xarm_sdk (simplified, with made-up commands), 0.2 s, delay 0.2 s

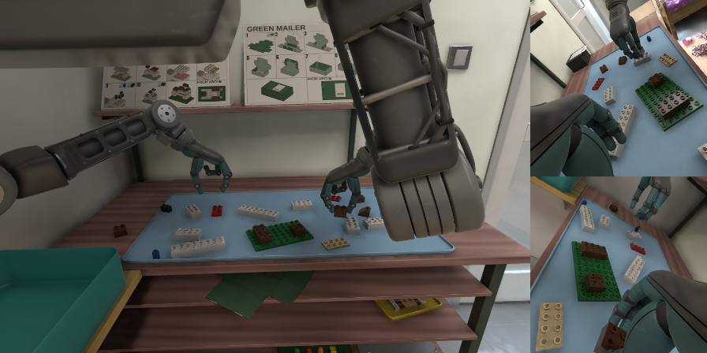R 374 -400 75, 0 -1 -100, 39 92 0, 27, tips 15 24 124, 24 65 126, 7 66 126, -10 42 56. L 431 -59 127, 0 0 -100, -27 96 0, 43, tips 15 -18 124, 24 -76 126, 6 -76 125, -10 -40 66. Base. Camera -257 -168 399, 94 -5 -34, -7 -100 -3
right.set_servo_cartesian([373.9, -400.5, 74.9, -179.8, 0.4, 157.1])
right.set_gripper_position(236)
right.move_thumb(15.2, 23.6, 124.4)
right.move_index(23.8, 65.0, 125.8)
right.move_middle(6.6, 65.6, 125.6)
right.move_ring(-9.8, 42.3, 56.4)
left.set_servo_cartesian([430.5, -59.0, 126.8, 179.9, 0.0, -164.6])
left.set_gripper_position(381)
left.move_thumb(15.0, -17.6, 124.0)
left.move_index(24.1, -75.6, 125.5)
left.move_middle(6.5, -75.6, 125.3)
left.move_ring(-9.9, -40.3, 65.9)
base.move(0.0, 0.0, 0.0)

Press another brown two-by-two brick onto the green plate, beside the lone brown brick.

right.set_servo_cartesian([396.8, -313.3, 73.9, -180.0, 0.4, 183.7])
right.set_gripper_position(104)
right.move_thumb(16.8, 38.6, 120.8)
right.move_index(22.6, 56.6, 123.5)
right.move_middle(5.9, 58.2, 123.5)
right.move_ring(-9.7, 41.5, 56.9)
left.set_servo_cartesian([430.9, -59.2, 126.7, 179.9, 0.0, -164.6])
left.set_gripper_position(383)
left.move_thumb(15.0, -17.7, 124.0)
left.move_index(24.1, -76.3, 125.5)
left.move_middle(6.5, -75.6, 125.4)
left.move_ring(-9.9, -40.1, 65.8)
base.move(-0.1, 0.0, 0.0)
